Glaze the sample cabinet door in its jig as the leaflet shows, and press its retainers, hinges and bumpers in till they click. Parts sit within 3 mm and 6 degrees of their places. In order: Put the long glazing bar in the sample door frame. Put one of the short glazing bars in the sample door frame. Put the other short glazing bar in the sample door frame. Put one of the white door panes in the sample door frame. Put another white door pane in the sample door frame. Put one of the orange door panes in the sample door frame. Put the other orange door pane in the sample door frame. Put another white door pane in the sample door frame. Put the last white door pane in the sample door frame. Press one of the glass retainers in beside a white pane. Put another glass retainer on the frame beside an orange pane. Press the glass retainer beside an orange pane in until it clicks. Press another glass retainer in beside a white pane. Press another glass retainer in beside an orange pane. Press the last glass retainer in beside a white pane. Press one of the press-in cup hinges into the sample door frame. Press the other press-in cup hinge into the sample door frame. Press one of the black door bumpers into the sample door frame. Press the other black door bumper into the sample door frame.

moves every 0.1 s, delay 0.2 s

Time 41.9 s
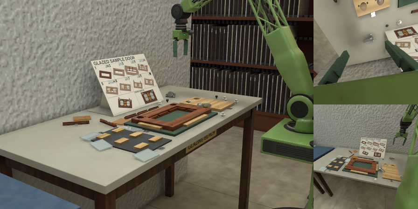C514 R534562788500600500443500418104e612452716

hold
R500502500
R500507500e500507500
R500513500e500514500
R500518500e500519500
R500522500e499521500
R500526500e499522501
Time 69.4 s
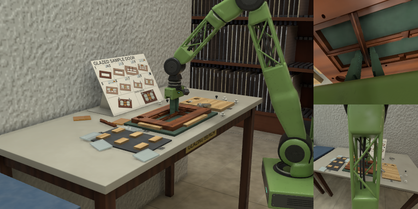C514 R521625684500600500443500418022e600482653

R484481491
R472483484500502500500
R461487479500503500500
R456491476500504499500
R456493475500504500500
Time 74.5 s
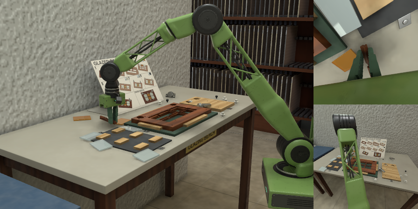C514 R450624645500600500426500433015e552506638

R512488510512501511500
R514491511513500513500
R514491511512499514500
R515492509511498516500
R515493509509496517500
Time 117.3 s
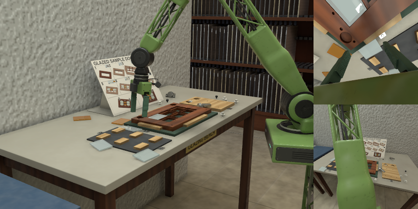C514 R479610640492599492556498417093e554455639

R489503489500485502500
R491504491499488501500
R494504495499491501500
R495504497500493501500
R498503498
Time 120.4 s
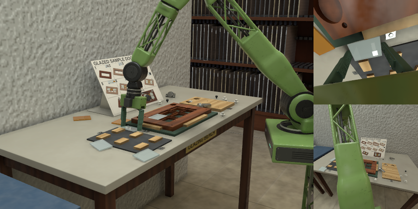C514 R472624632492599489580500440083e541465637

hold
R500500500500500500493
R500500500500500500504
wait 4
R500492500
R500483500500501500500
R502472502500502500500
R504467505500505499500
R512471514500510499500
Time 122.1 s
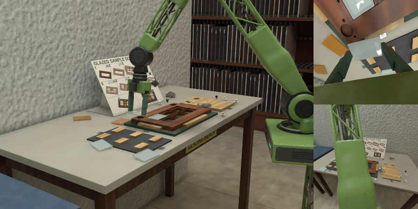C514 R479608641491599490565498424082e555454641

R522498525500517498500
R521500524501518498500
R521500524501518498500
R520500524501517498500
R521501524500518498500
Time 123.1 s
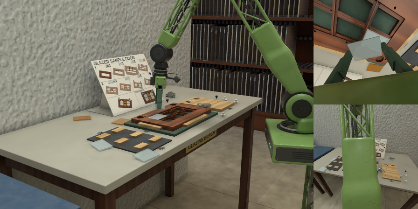C514 R503608668494600497503497400082e567448654

R522504525500518498500
R522504526501517498500
R523505526501517498500
R523507526501517498500
R521508524500515498500
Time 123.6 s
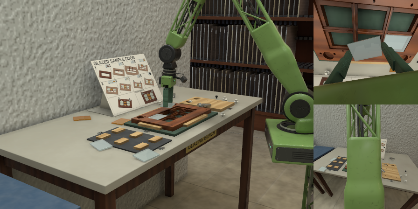C514 R514610682497600499470498405082e571447662

R518508519500512499500
R513507514501509499500
R508506509501506499500
R504506505500504499500
R502504502
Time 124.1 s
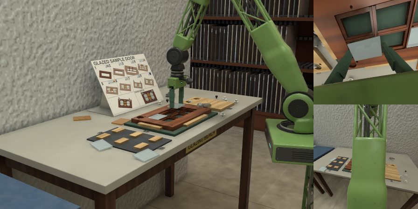C514 R525614693499600500446499416082e573448670

R500502501500501500500
R500500500
R500500500
hold
hold
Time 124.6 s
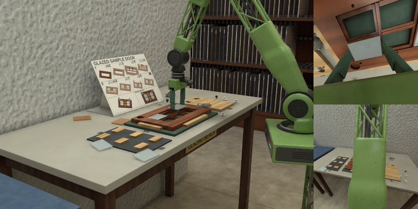C514 R526616694500600500443500418082e572449672

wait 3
R500500500
R500502501
R499503501
R499503500
R500502500
R500503500
hold
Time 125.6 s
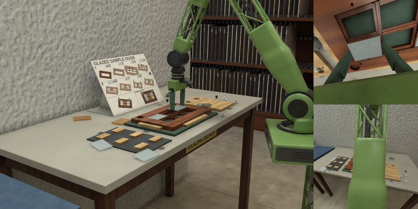C514 R526617695500600500443500418082e571449672

R500501500
hold
hold
hold
R500500500500499500510
R500500500500499500505
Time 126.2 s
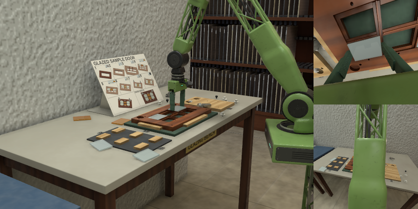C514 R526618695500600500443500418082e570450673

R500500500500500500500
hold
hold
hold
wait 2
R500493500
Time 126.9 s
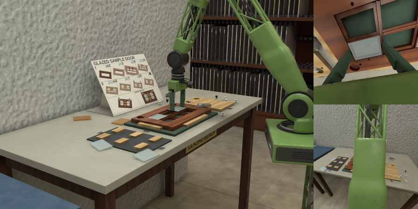C514 R526618695500600500443500418087e570450673

R500484500500500500481
R501470500
R500462500
R500454500
R498451499
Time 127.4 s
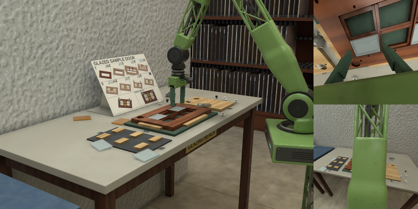C514 R526611695500600500443500418075e576446670

R487453498500496500500
R475459496500492500500
R462471494499490500500
R454480492499490500500
R449489491500489500500
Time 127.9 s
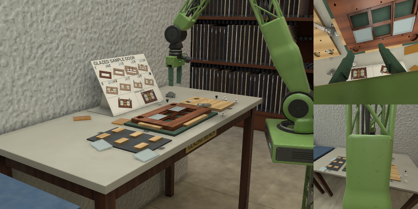C514 R520586694500600500448500414068e591437661

R448494491500489500500
R447497491500488500500
R447499492500488500500
R448501491500488501500
R449503491500488501500
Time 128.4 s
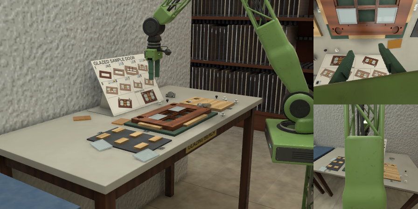C514 R494579689500600500467500406068e578443659

R448505491500487500500
R448507492500487500500
R449509491500488501500
R449510491500488501500
R449512491500488501500
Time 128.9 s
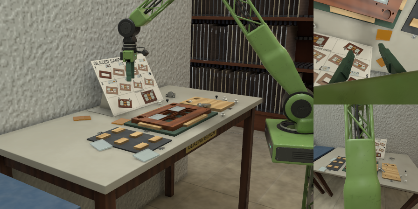C514 R465581685501600500490500400068e558454659

R450515492500488501500
R451516492500489501500
R451519492500489501500
R453523492500490501500
R455525493500491500500
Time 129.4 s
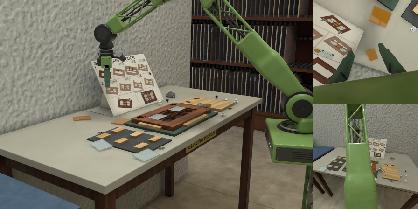C514 R438587680500600500513500401068e537470658

R458531493500494500500
R462535494500497501500
R473533495
R483531497
R491524499500500501500
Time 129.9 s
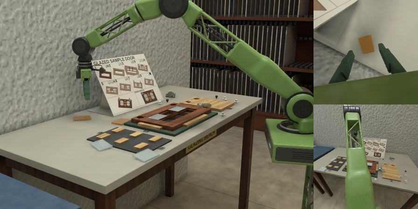C514 R414602676501600500526500404068e518492657

R495518500
R498510500
R500506500
R501503500
hold
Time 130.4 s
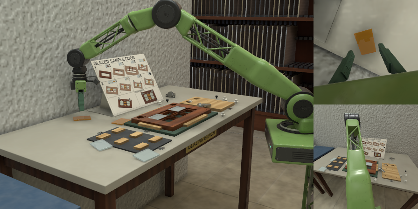C514 R409614675500600500527500404068e511501657

hold
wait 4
R500504500
R500508500
R500512499
R501513499
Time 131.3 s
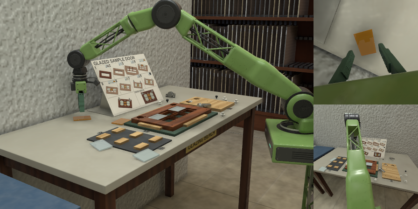C514 R409616675500600500527500404068e511501657

R500515500
R500515500
R500513500
R500509500
R500507500
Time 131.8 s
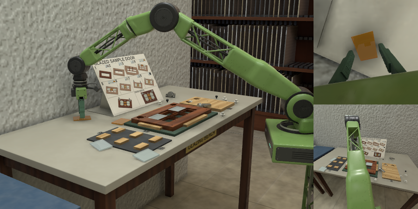C514 R409623675500600500527500404068e509505657

R500504500
hold
R500500500500500500482
hold
hold
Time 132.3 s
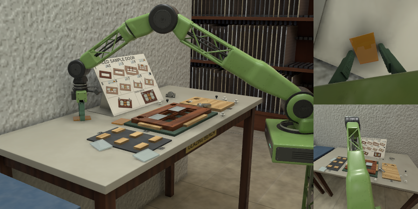C514 R409626675500600500527500404068e508506657

hold
hold
hold
R500493500
R500484500
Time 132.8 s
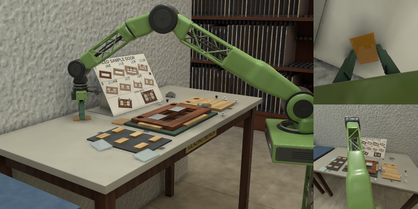C514 R409626675500600500527500404056e508506657

R500471500
R502464500
R513463500500498500500
R527469500500495499500
R539479501500493500500
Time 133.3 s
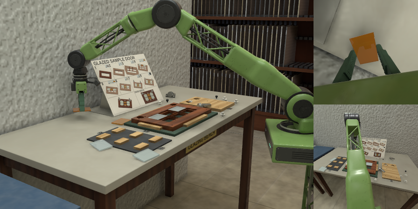C514 R410613675500600500527500404056e512501657

R547489501500492500500
R550495501500491499500
R550498501500490499500
R550500501500490499500
R551500501500490499500
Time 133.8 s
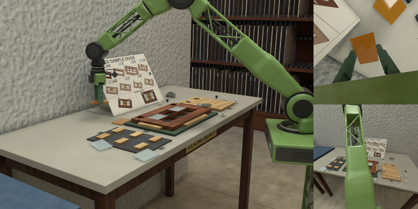C514 R433606675500600500541500409056e527481656

R551501501500490499500
R551502501500490499500
R550503501500490500500
R550504501499490500500
R550504501499490499500
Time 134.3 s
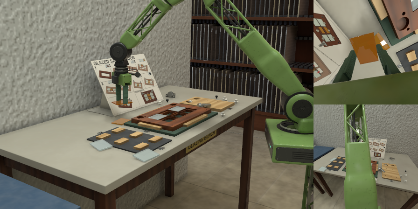C514 R461607676500600500558500418056e542466657

R549505501500489499500
R550506501500490499500
R550507501500491500500
R549508501500491500500
R548508500500491499500
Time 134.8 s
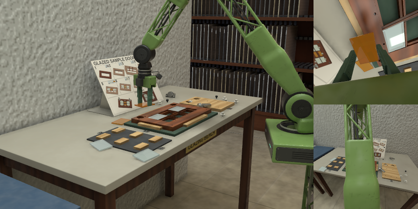C514 R488610676500600500572500431056e555456658

R542509501500493499500
R533509501500494499500
R523509500500496499500
R516507500500497500500
R509505500
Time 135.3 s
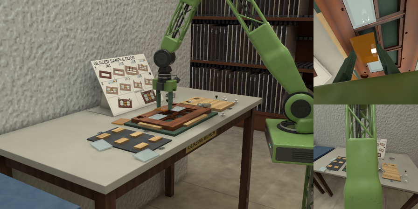C514 R510615676500600500581500442056e564450660

R504504500
hold
hold
hold
hold
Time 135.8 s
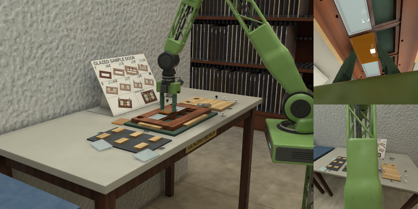C514 R513617676500600500582500443056e564451661

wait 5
R500500501
R499502501
R499503501
R500503500
R500503500
R500503500
R500503500
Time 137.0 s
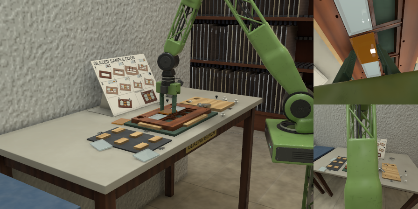C514 R513618677500600500582500443056e563451661

hold
hold
R500500500500500500510
R500500500500500500506
hold
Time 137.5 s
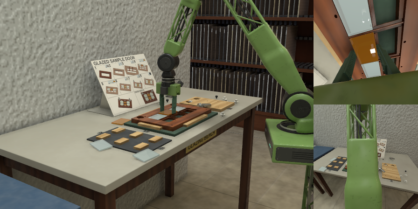C514 R513619677500600500582500443056e562452661

hold
hold
hold
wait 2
R498495499
R494490498500502500532
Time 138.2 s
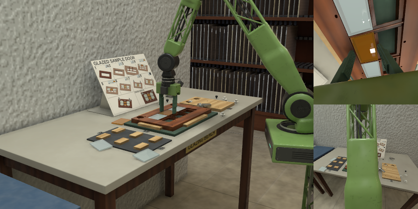C514 R513619677500600500582500443062e562452661

R488487497500507500500
R483488496500512499500
R479490494500515499500
R477492493500517500500
R476495494500517501500
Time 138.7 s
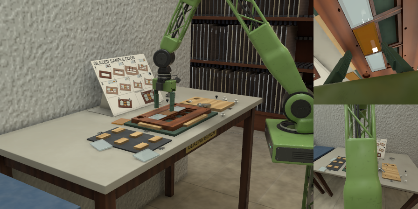C514 R507613675500600500574500433091e564450659

R478496494500517500500
R478498494500517500500
R478498494500517500500
R478498494500518500500
R479499494500518501500
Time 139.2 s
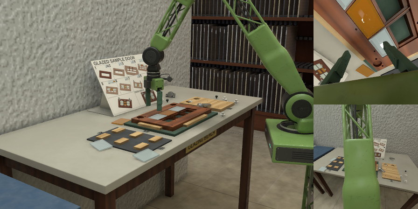C514 R495611672500600500549500413094e560453656

R479500494500517501500
R479500494500517500500
R479500494500517500500
R479500495500517500500
R479500495500517500500
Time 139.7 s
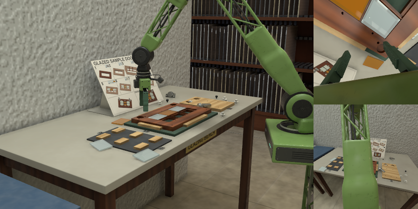C514 R483610668500600500517500401094e554456654

R478502494500517500500
R478502493500517501500
R477502494500517501500
R477503494500517500500
R476503494500516500500
